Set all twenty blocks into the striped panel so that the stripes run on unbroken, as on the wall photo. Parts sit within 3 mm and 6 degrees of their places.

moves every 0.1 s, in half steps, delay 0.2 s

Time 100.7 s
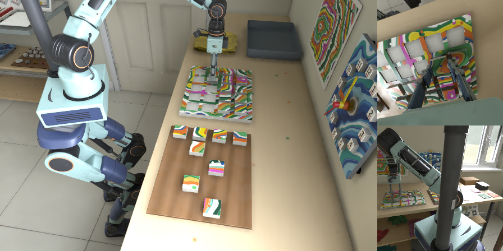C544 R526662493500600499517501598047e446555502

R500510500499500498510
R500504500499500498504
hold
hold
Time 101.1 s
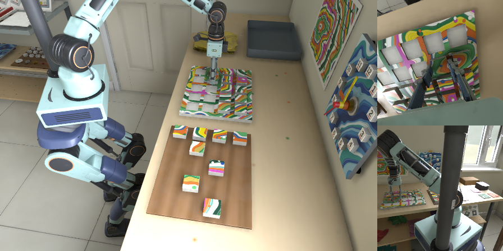C544 R526666493500600499517501598048e447557502

hold
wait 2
R502486499
R502472499
R499460493500504500500
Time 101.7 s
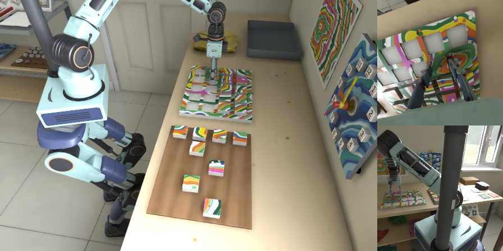C544 R526666493501600499517501598051e447557503

R498460483500508500507
R500470457501520502500e499488490
R502482429501536502500
R501494404501550502500
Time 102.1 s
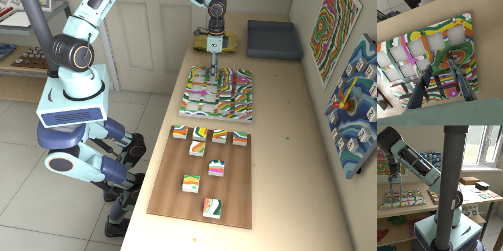C544 R526660492501600499519501598051e445553501

R501498388500562500500
R500502381500566500500e530506479
R502502380498568501500e537512479
R503500381498568501500e540514473
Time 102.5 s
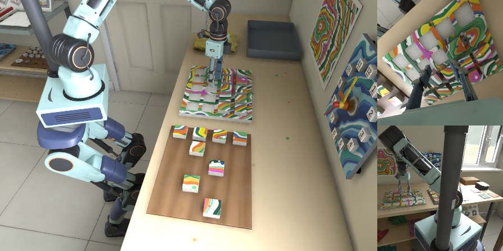C544 R526656472500600500553500585058e449551496

R501500382500568500500e542514469
R500502381500566500500e545518466
R501504382500566500500e550522462
R503510381500566500500e553526457
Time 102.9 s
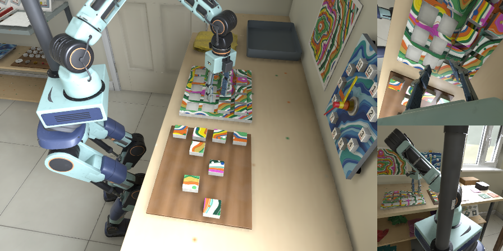C544 R526656446500600500588500548058e457554490

R501516382499564498500e554530453
R501518394499556498500e549530453
R499518413499542498500
R500512442497524500500
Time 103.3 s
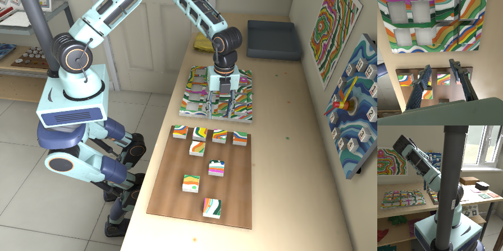C544 R526658420500600500600500500058e469560481

R502506469498512501500
R501504489
R500502497
hold
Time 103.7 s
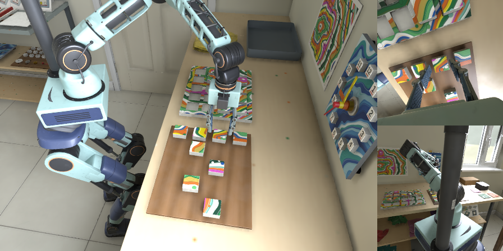C544 R526661407500600500598500478058e475564473

hold
R501510502
R501522502
R501526502
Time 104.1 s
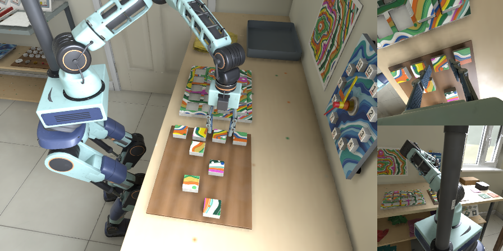C544 R526661406499600500597500478058e475564473

R500520500500500500483
R498514501
hold
R500502500
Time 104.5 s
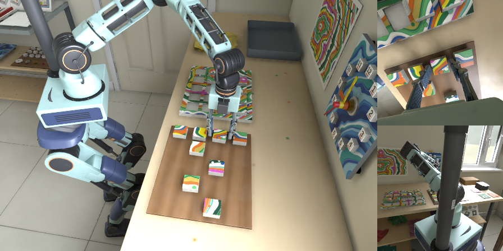C544 R526666407499600500598500478056e477566473

hold
R500502500499500498492
hold
R500496500500500500500
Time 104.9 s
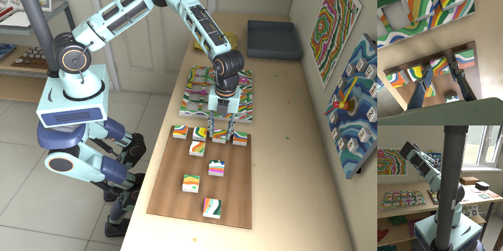C544 R526666407499600500598500478047e477566473

R501488502
R500470506500496500500e490488506
R499454517500490500500e482480513
R497452542500476500500e471470525
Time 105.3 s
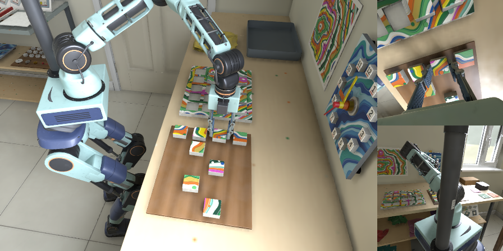C544 R526665407500600500598500478047e476565473

R498460568500458500500e459464535
R495478592500440500500e452466542
R495492607501426502500e449468544
R493498614501422502500e449472542
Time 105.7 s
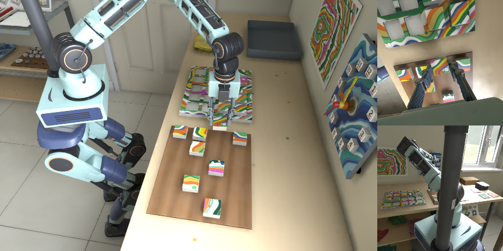C544 R526656415500600500600500496047e470559478

R495500613500420500500
R493502612500420500500
R495502613501420502500
R494508616501420502500e461488526
